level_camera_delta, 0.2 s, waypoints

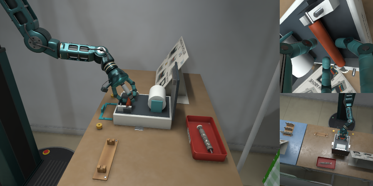R -34 483 791, 50 86 -5, -33 24 91, 42, tips 0 -29 152, 25 14 153, -26 15 152. Base. Camera 1353, 1 50 87, 100 -2 0

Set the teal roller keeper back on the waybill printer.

R482481501500500502499t500500500i500500500m499500500 B500500500
